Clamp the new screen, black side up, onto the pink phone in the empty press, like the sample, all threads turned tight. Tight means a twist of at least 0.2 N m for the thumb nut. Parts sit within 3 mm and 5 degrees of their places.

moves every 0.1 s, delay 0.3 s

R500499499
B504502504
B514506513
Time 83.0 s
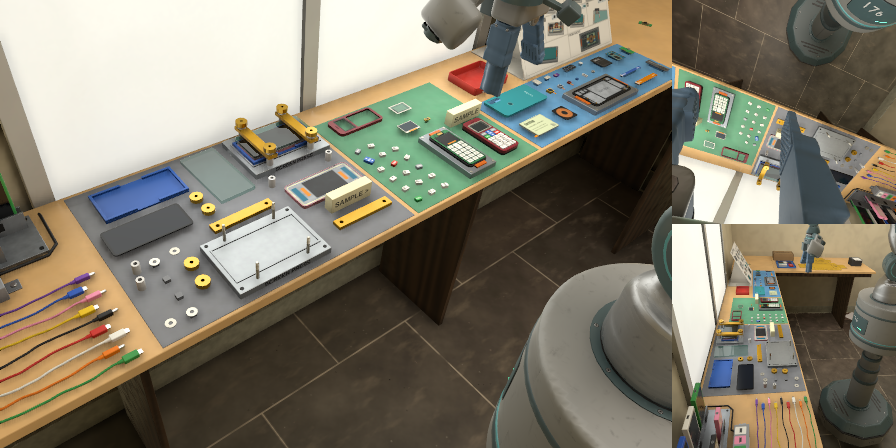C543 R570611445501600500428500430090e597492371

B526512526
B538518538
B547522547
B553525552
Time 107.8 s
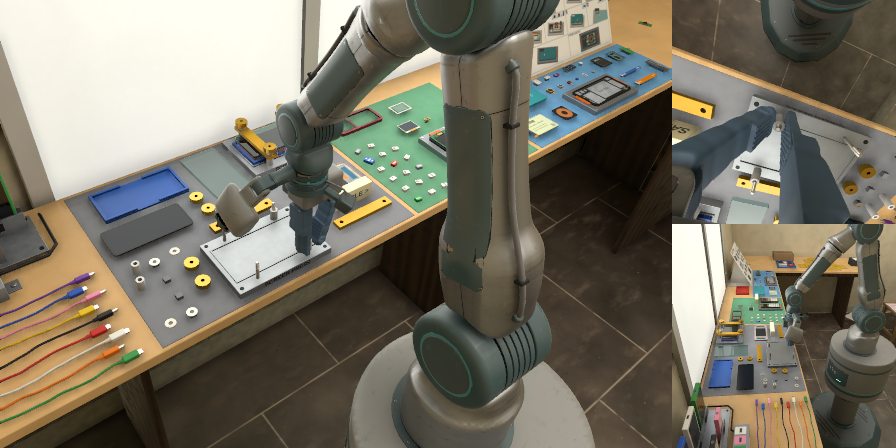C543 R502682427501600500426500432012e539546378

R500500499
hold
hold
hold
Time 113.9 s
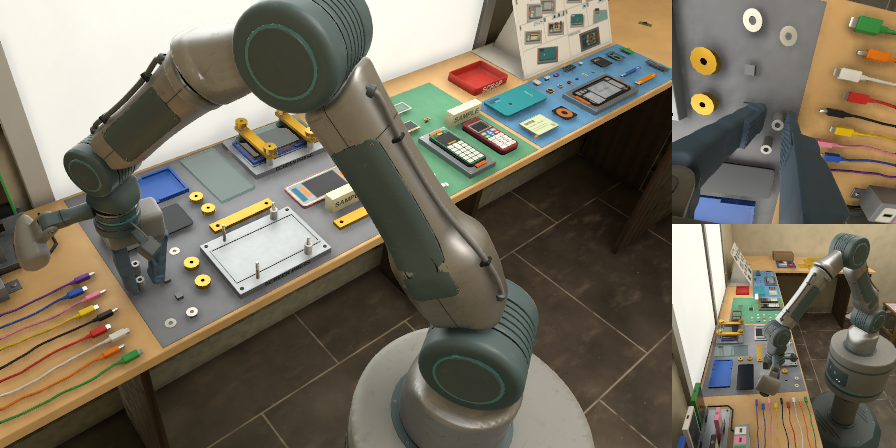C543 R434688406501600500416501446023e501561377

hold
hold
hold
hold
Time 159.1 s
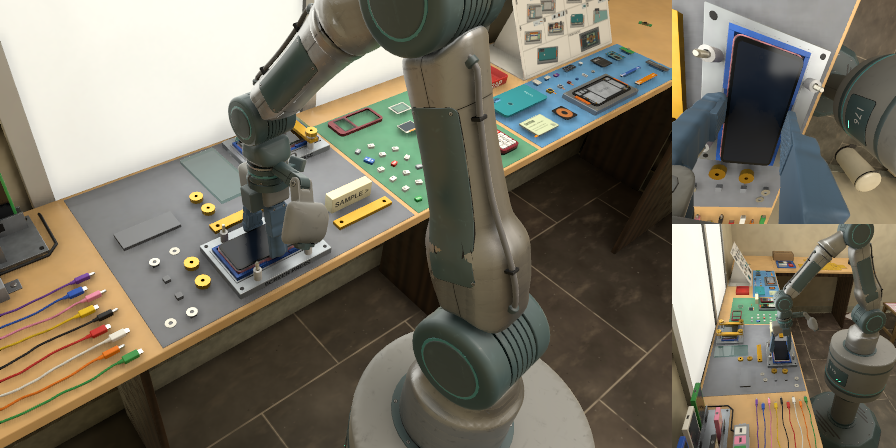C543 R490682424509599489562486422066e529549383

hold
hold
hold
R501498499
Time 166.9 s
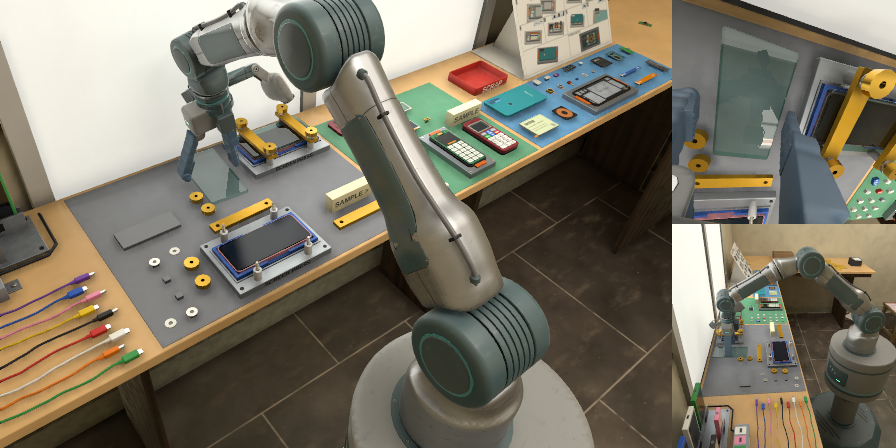C543 R462685488514599509581483556090e507579415

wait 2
R501500499
R500503499
R500505499
R500506499
R500505498
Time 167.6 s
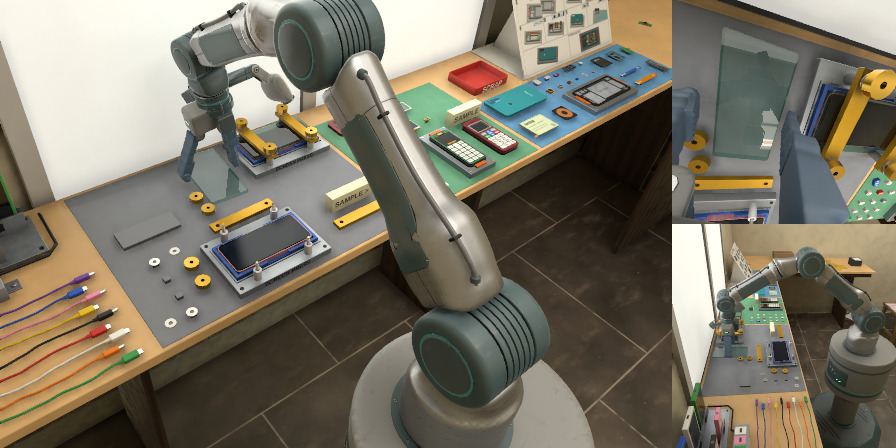C543 R462685488514599509581483556090e507579415

R500503498
hold
R500500499
hold
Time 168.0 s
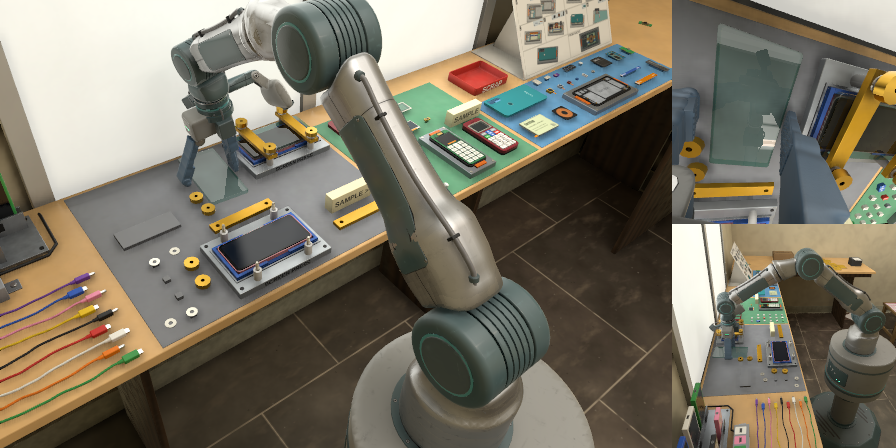C543 R461688488514599509581483556090e506580416

hold
R500498499501500500484
hold
hold
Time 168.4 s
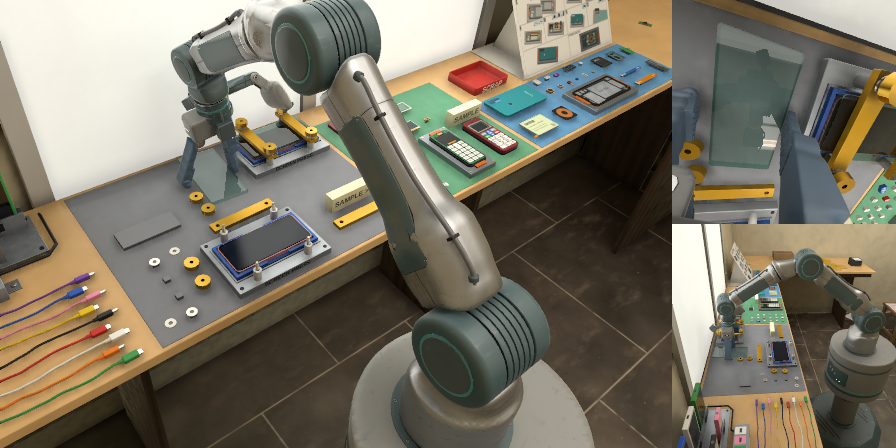C543 R461689488514599509581483556090e506581416

R501498499
hold
hold
R501499499500500499494
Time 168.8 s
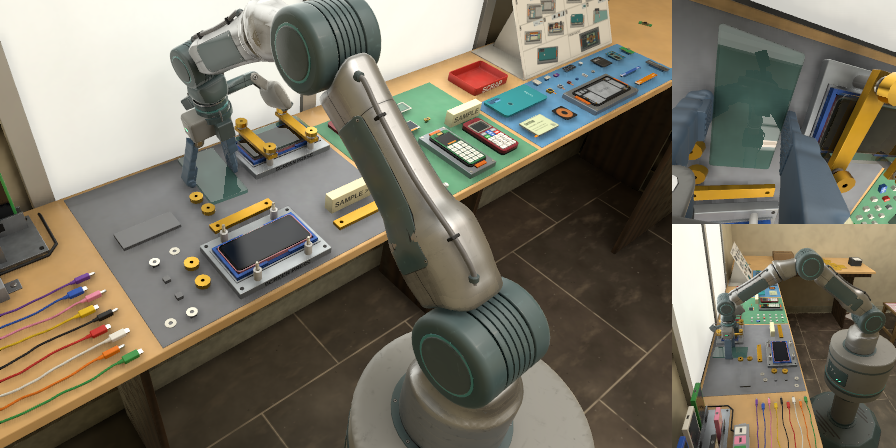C543 R461689488514599510581483556078e506580416

hold
hold
R501489498
R502479496500502500500
R506468484500510500500
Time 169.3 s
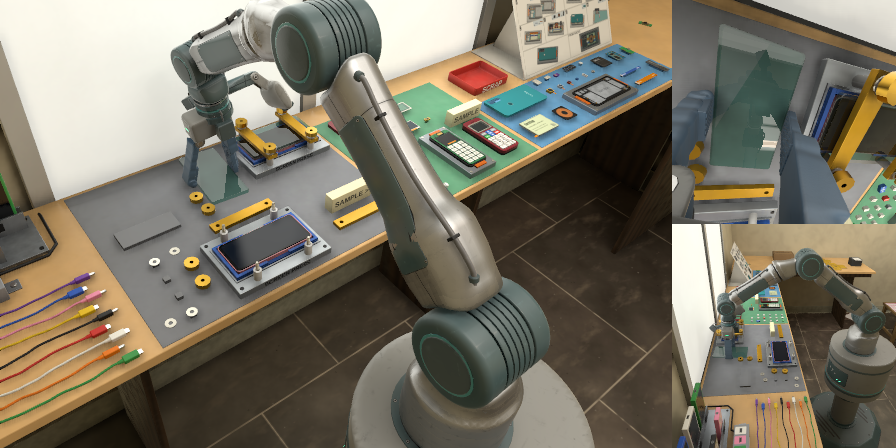C543 R461689488514599510581483556078e506580416

R512464470500518500500
R516471458500525500500
R519483452499530500500
R520493450499532500500
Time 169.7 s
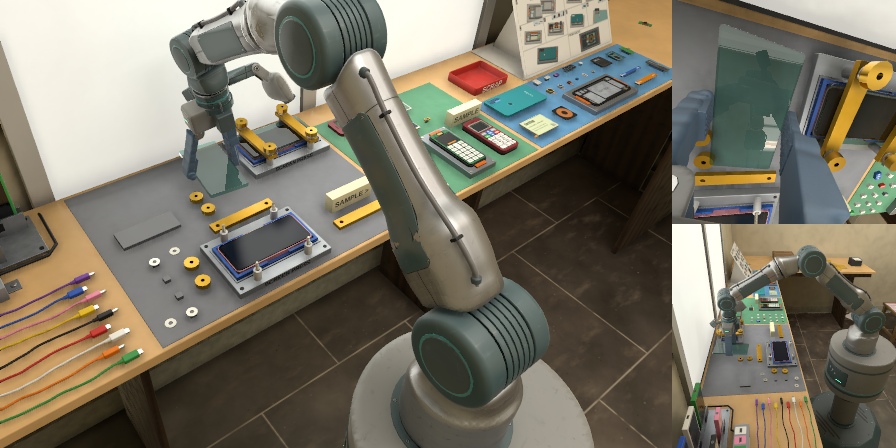C543 R463682485515598509585483550078e508576413

R520497449499532500500
R520499449499532500500
R520499449498532500500
R520499449498532500500
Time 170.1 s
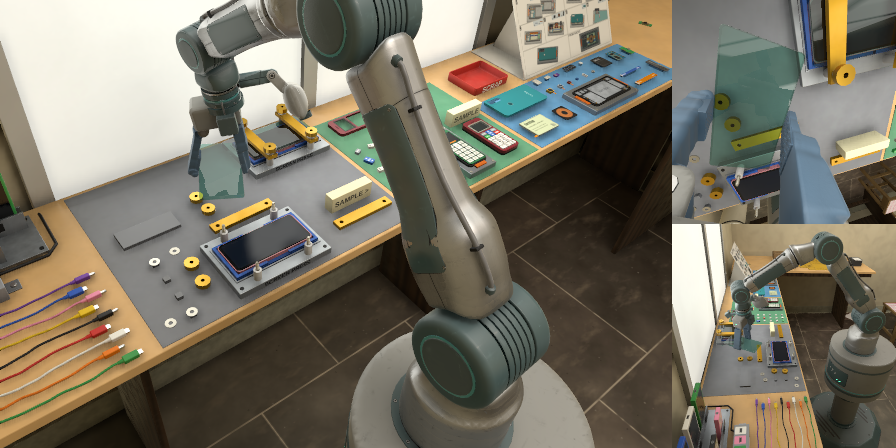C543 R471673467517599503598483511078e515563402

R519498450499532500500
R519498450499531500500
R518499452499530500500
R515499461499525500500
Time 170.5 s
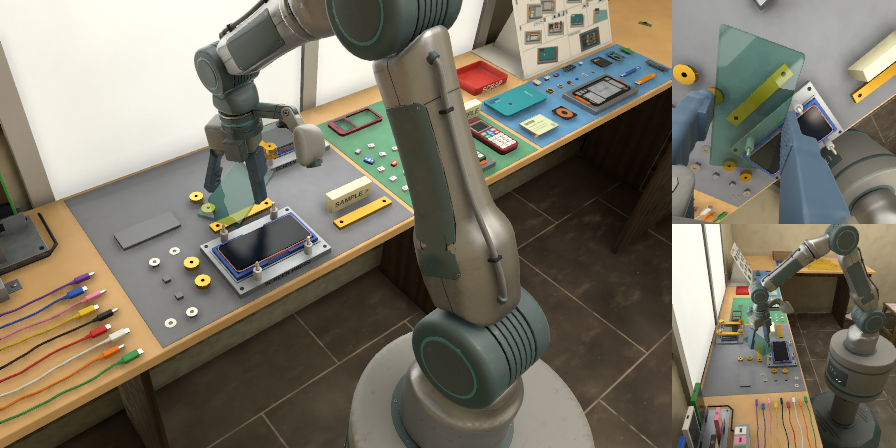C543 R481673446516599495592483464078e523555391

R511501471499518500500
R506508483499510500500
R502515493499504500500
R501515498
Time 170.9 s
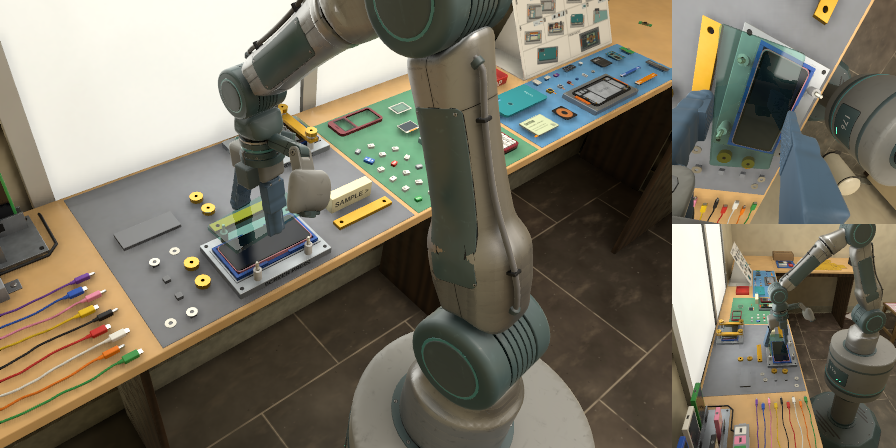C543 R489673427512599489568483429078e531548381

R501510499
R501503499501500500500
hold
hold
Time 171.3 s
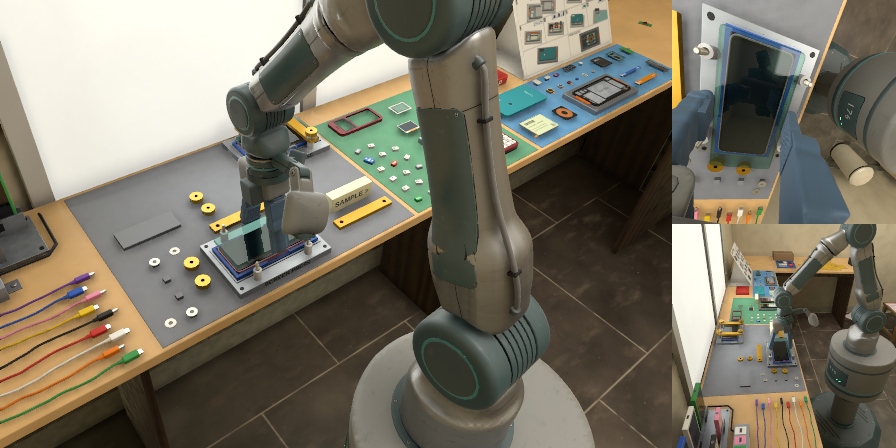C543 R491679423511598486561482423078e530549382

hold
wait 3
R501500500
R501501500501500501500
R501502500
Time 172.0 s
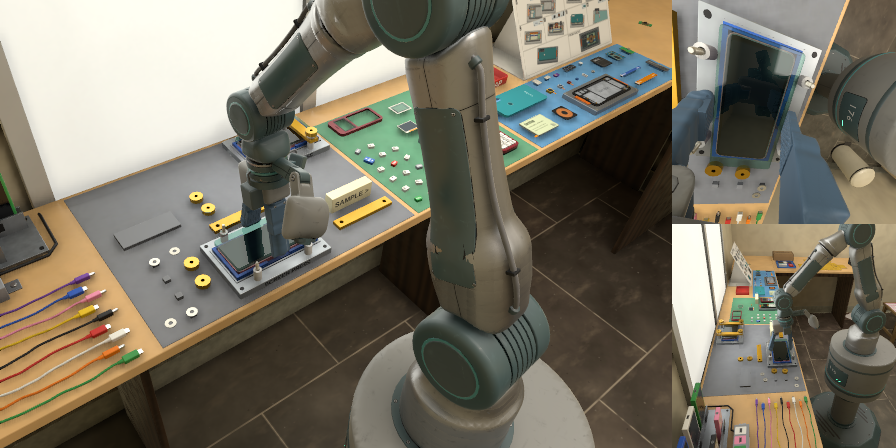C543 R491680423512598487561482423078e530549382

R501501499
hold
R500499499
hold
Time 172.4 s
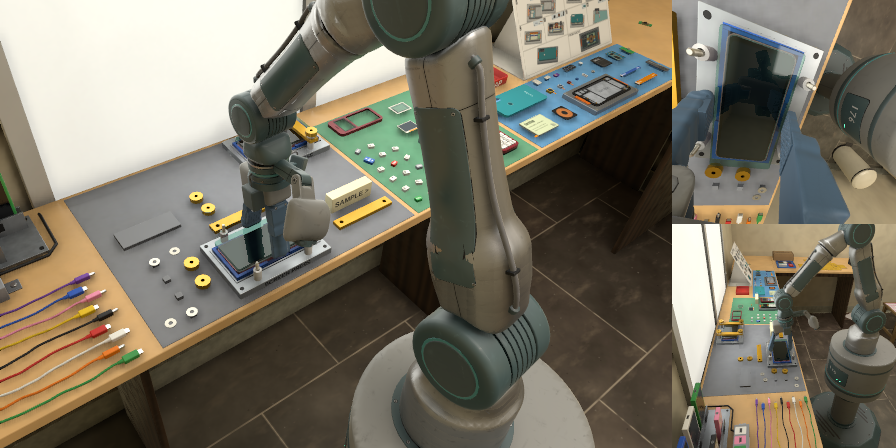C543 R491681423511599487561483423078e530549382

hold
R501499499500500500510
R501499499500500500505
hold
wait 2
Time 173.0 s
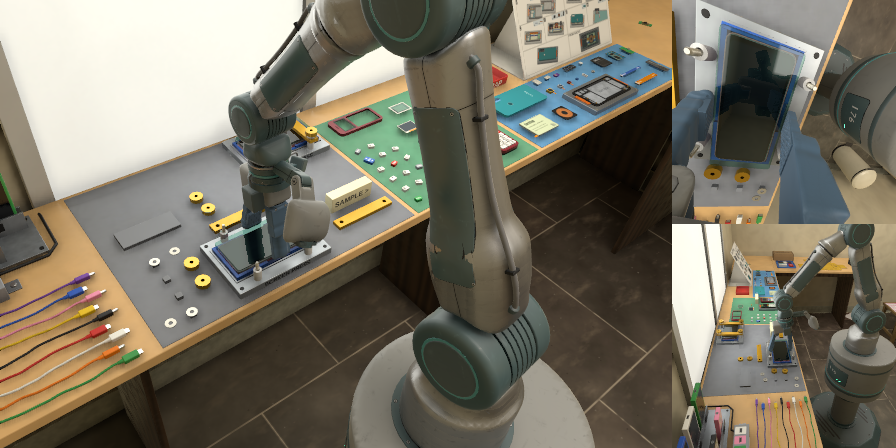C543 R491681423511599487561483423080e530549383

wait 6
R501497499
R501491499
R499486501500500500460
R493489511500500499460
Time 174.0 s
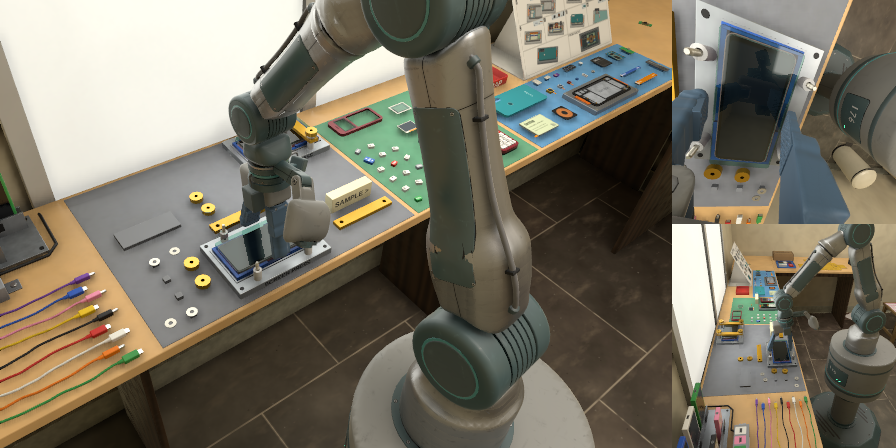C543 R491681423511599487561483423083e530549383

R486495523499500499460
R480499535497500498460
R477499542497499498478
R476499543498499498500
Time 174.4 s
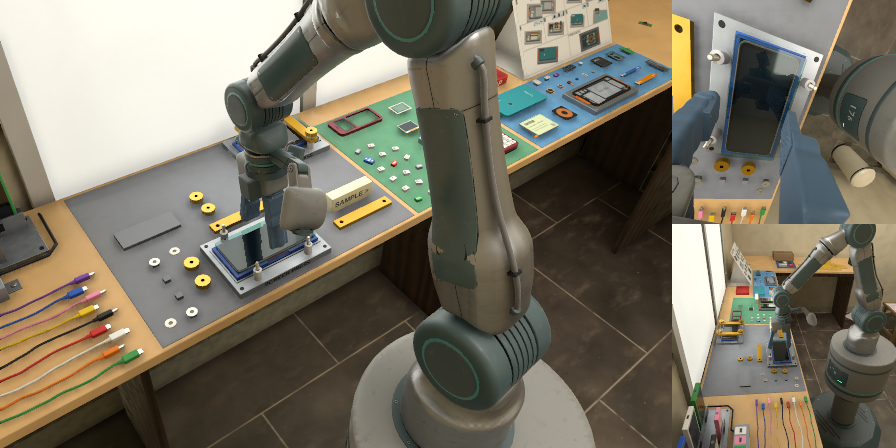C543 R489677426512598487561483423062e530549382

R478501539498499499500
R483510529499499499500
R489518519
R494516508500500500500
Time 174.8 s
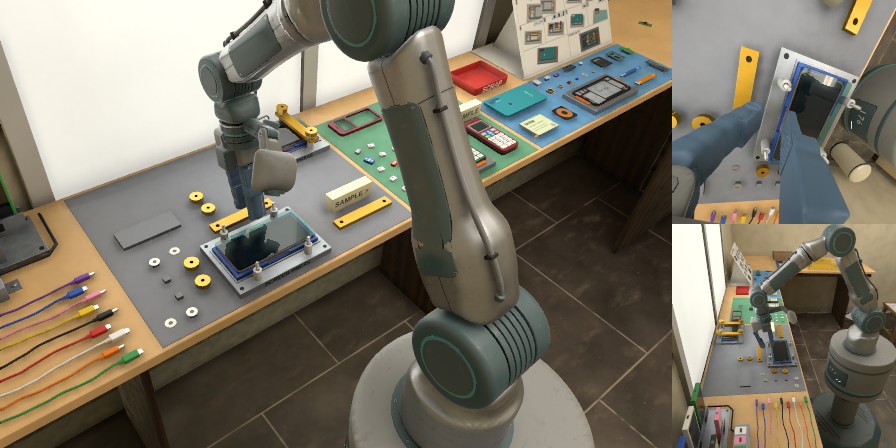C543 R478677443515597482561477424027e521557395

R498510502
hold
hold
hold
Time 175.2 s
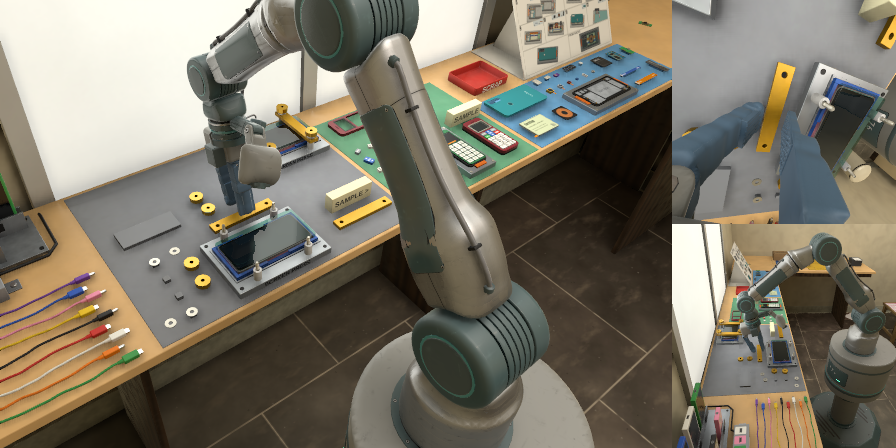C543 R473684451516597481561475425027e514565404

hold
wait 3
R501501498500500500495
R501503498
R501506498
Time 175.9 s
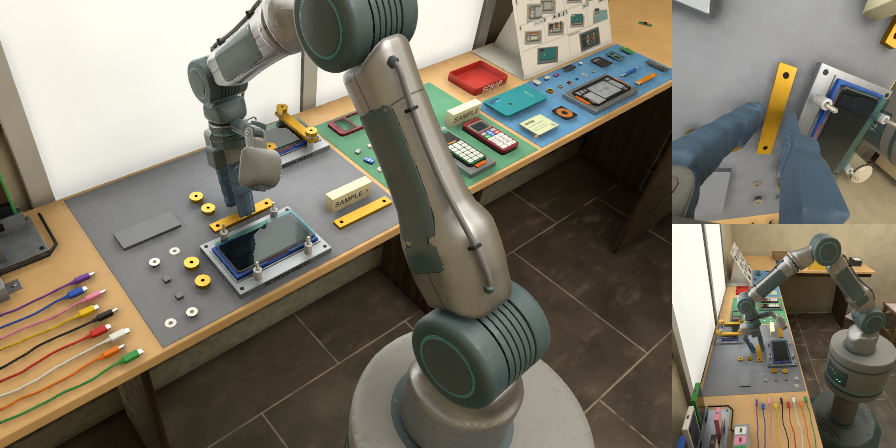C543 R473685451516597481561475425027e514566404

R500507499
R500506499
R500503499
R501502499
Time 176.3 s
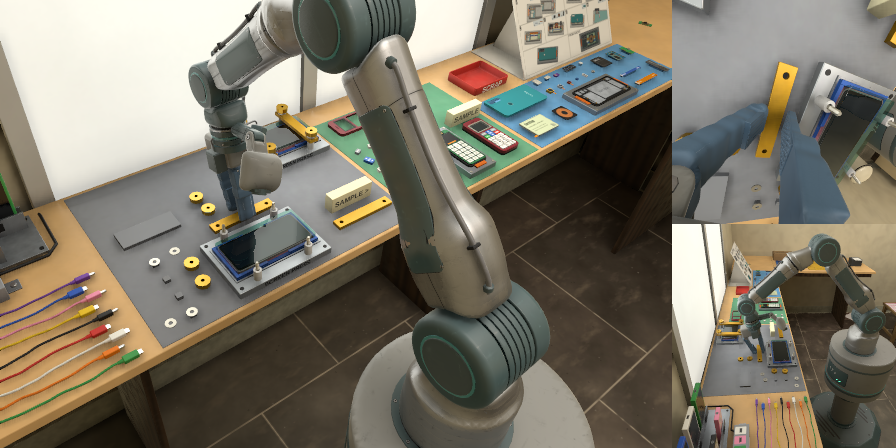C543 R474687450516597481561475425022e513566405

hold
R500500499
R500500499501500500497
hold
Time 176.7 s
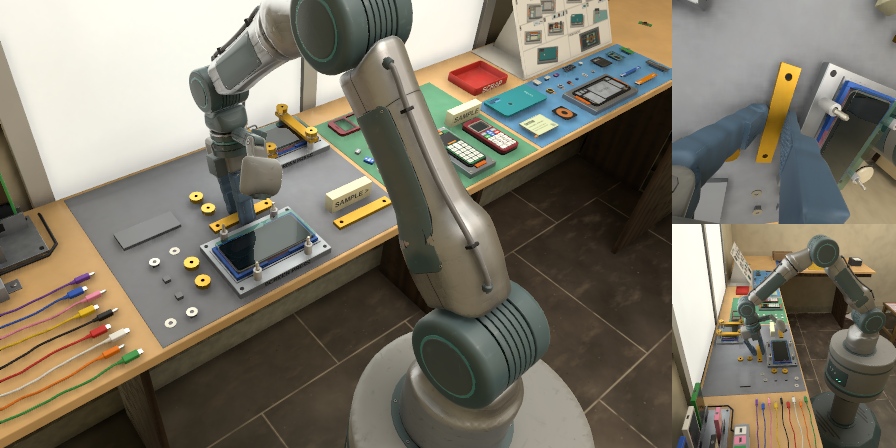C543 R474689450516597481562475425022e512567406

R500500498500500500500
R501500498500500500494
hold
hold
hold
